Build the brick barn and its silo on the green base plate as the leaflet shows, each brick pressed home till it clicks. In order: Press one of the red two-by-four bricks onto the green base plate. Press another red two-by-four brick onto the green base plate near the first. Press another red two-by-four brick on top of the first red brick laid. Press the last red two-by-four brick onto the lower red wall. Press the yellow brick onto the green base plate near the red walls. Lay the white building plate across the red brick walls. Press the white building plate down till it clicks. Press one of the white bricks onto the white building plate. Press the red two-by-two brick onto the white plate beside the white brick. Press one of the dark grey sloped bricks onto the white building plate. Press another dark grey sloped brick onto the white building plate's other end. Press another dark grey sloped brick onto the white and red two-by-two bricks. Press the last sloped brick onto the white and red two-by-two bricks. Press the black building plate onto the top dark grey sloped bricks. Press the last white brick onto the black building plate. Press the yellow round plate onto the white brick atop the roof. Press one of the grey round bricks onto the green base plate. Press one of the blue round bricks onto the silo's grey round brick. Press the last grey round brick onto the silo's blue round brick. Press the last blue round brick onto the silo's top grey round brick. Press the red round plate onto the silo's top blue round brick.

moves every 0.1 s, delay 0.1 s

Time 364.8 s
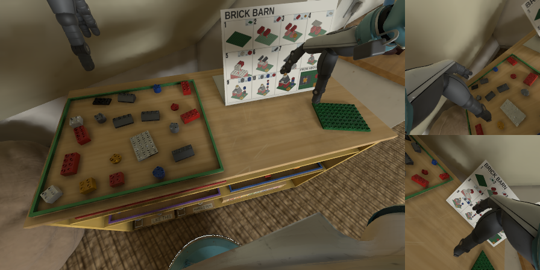C557 R560562331500600500468500595096t515488623i521606624m504606625e628543277 L451534320500600500532500405096t515512623i521394624m504394625e399506260 E481557

hold
B500497495
B500489481
B501480463
B501472449
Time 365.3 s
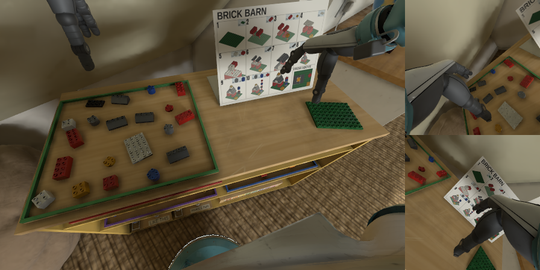C557 R561562331500600500468500595096t515488623i521606624m504606625e628543278 L451534320500600500532500405096t515512623i521394624m504394625e399506261 E481557

B500467441
B500466440
B500470445
B500477457
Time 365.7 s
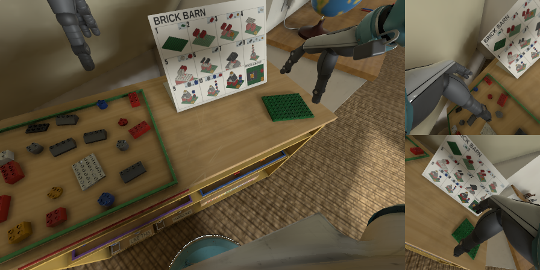C557 R560562331500600500468500595096t515488623i521606624m504606625e627543277 L451534320500600500532500405096t515512623i521394624m504394625e398506260 E481557

B500486474
B501494489
B503494487
B505487472
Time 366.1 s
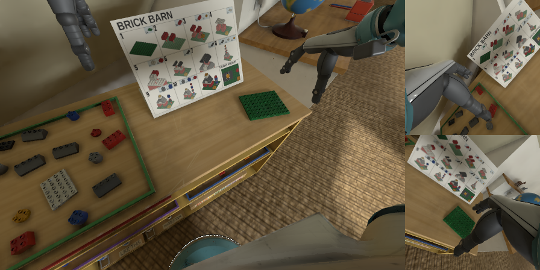C557 R561562331500600500468500595096t515488623i521606624m504606625e629543278 L451534320500600500533500405096t515512623i521394624m504394625e399506261 E481557

B507477455
B509471443
B510469438
B509470441
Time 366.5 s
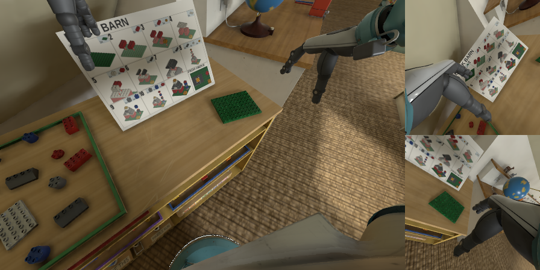C557 R560562331500600500468500595096t515488623i521606624m504606625e628543277 L451534320500600500532500405096t515512623i521394624m504394625e399506260 E481557

B508474450
B506482464
B503491481
hold
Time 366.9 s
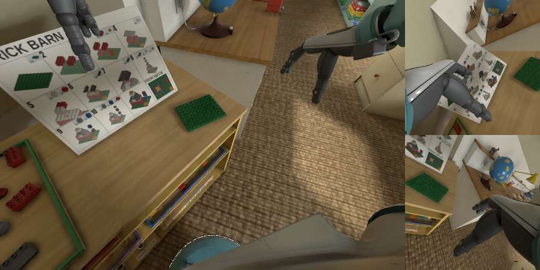C557 R560562331500600500468500595096t515488623i521606624m504606625e627543277 L451534320500600500532500405096t515512623i521394624m504394625e398506260 E481557

hold
hold
hold
hold
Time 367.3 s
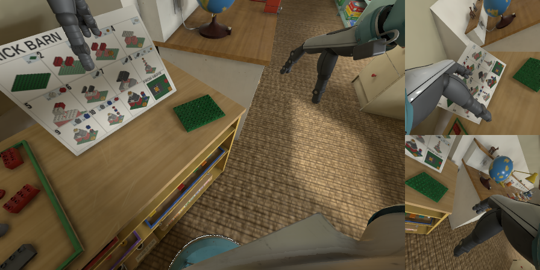C557 R560562331500600500468500595096t515488623i521606624m504606625e628543277 L451534320500600500532500405096t515512623i521394624m504394625e399506260 E481557

hold
E503500
E520497
E549493
E583488
E611483
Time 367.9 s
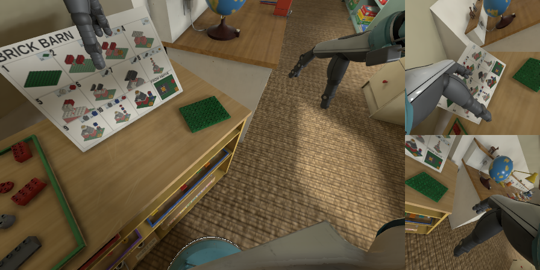C556 R572562323500600500480500598096t515488623i521606624m504606625e632543261 L462534326500600500521500402096t515512623i521394624m504394625e403506272 E488556

E626481
E627481
E612484
E583488
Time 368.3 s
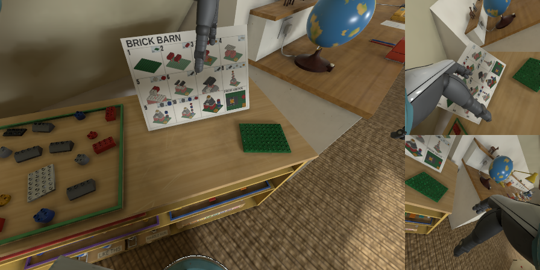C551 R608564272500600500533500595096t515488623i521606624m504606625e628545188 L515535331500600500468500405096t515512623i521394624m504394625e436508315 E519551

E548493
hold
hold
hold
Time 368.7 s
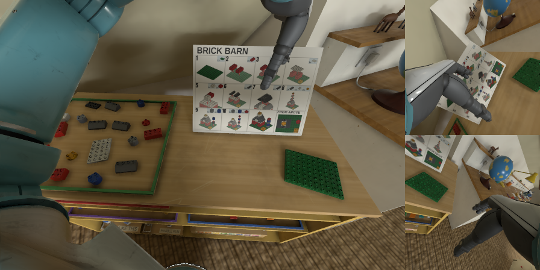C549 R614564247500600500553500585096t515488623i521606624m504606625e615545161 L536536325500600500448500415096t515512623i521394624m504394625e456508327 E532549

hold
hold
hold
L498509497500506500500t500497501i500503501m500504500
L494519494500512500500t500491501i500509501m500509500
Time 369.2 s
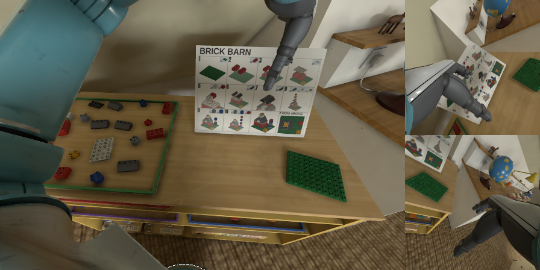C549 R614564247500600500553500585096t515488623i521606624m504606625e615545160 L536537324500600500445500417096t515512623i521395624m504394625e456509328 E532549

L487533490500521500500t500488501i500511501m500512500
L481542488500529500500t500488500i500512500m500512500
L472546489500533500500t500489500i500511500m500512500
L464545492499534500500t500488500i500511500m500512500e441538503
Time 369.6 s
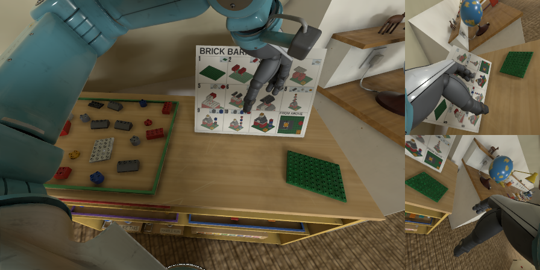C549 R614564247500600500553500585096t515488623i521606624m504606625e615545160 L528554320500600501417500444072t515497624i521410625m504409625e441523332 E532549

L457540495499535500500t500486500i500511500m500512500e435533494
L452534499499536500500t500494500i500506500m500507500
L448527504500536500500t500491500i500505500m500502500
L446523509500535501500t500501500i500502500m500502500
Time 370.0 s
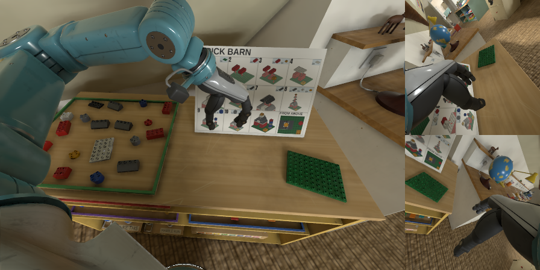C549 R614564247500600500553500585096t515488623i521606624m504606625e615546160 L508569319500600500400500493051t515486625i521420626m504420625e414535327 E532549

L445518513500535501500t500497500i500504500m500504500
L445515516499535501500t500492499i500507499m500505499
L445512519499536501500t501479496i500514497m500508498
L446511523499536501500t500499500i500501500m500501500
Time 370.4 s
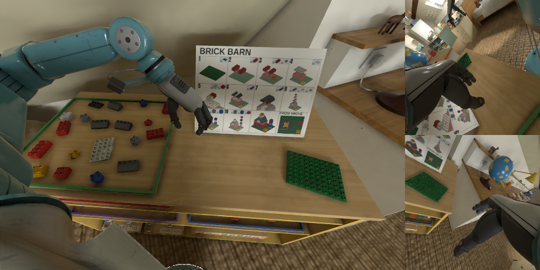C549 R614564247500600500553500585096t515488623i521606624m504606625e615546160 L485576325500600500410500543035t516477624i521428624m504425624e398539317 E532549

L447511526500536500500t500506501i500496501
L450512529500536501500
L455514531500534501500e511502509
L463516531499531501500i500499500e515502512
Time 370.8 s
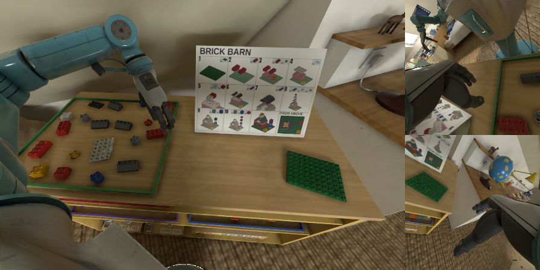C549 R614564247500600500553500585096t515488623i521606624m504606625e615545160 L464581337501600500442501582042t515482625i521425625m504424625e397540316 E532549

L473516529500526502500
L482516525500521502500
L489513518500515502500
L495509512500510501500
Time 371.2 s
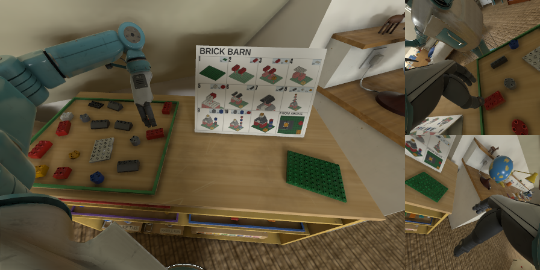C549 R614564247500600500553500585096t515488623i521606624m504606625e615545160 L455588347501600499470501596043t515482625i521424625m504424625e404542321 E532549

L498504506501506501500
hold
hold
hold
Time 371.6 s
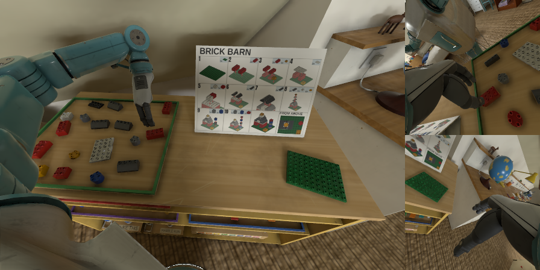C549 R614564247500600500553500585096t515488623i521606624m504606625e615545160 L454589348500600500476500597043t515482625i521424625m504424625e405543322 E532549

L500500501
hold
L500500500
hold
L500501500
L501505500
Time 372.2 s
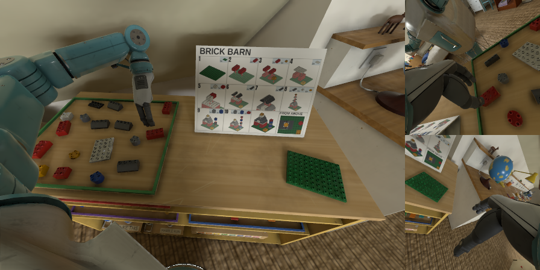C549 R614564247500600500553500585096t515488623i521606624m504606625e615545160 L454589349500600500475500597043t515482625i521424625m504424625e405543322 E532549

L502511500
L503517500
L503521499
L501524499
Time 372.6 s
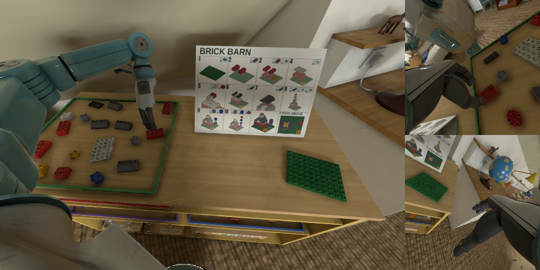C549 R614564247500600500553500585096t515488623i521606624m504606625e615545160 L455595348500600500475500597043t515482625i521424625m504424625e406545322 E532549

L500525500
L500523500
L500519500500499500500t500496500i500503500m500502500
L500513500t500494500i500505500m500505500
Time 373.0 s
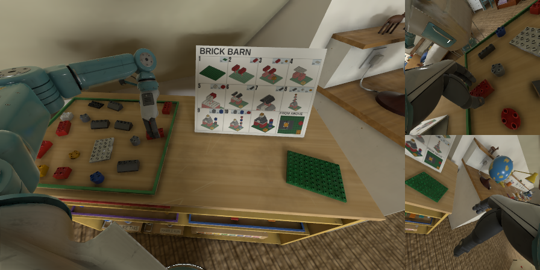C549 R614564247500600500553500585096t515488623i521606624m504606625e615545160 L455605348500600500475500597042t515482625i521424625m504424625e407548322 E532549

L500507500i500505500
Lt500495500i500505500m500505500
Lt500495500i500505500m500505500
Li500505500m500505500
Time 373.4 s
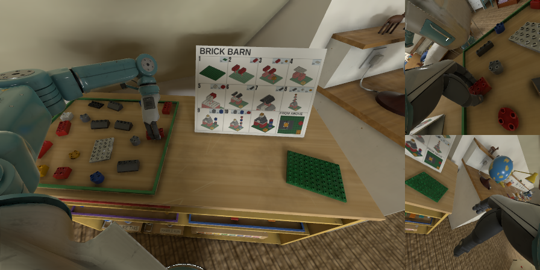C549 R614564247500600500553500585096t515488623i521606624m504606625e615545160 L455607348500600500475500597030t516476625i521431626m504431625e407549322 E532549

Lt499500500i500501500m500502500
Lt500487497i500508498m500503499
Lt502474491i499515495m500507497
Lt504464486i499522492m500510496
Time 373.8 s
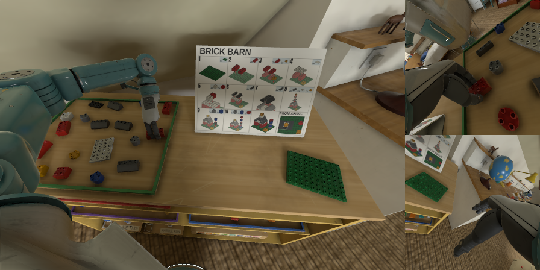C549 R614564247500600500553500585096t515488623i521606624m504606625e615545160 L455607348500600500475500597026t515474624i521433625m504432625e407549322 E532549

Lt504467486
L500499500t504467487i500523492m500512496
L500491500
L502482500
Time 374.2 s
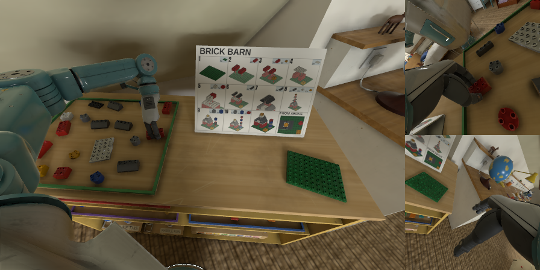C549 R614564247500600500553500585096t515488623i521606624m504606625e615545160 L455606348500600500475500597025t515473624i522433625m504432625e407548322 E532549

L513478496500499500500
L527480492500496500500e508493506
L544485488500491500500
L556489485500487500500
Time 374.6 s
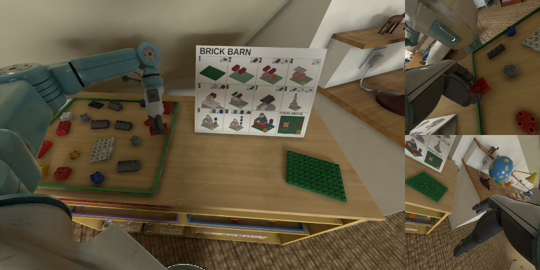C549 R614564247500600500553500585096t515488623i521606624m504606625e615545160 L466597345500600500468500595025t515473624i523433625m504432625e410546324 E532549

L561492482500485500500
L563495482500485499500
L563497482499485499500e529502511
L563498482499485499500
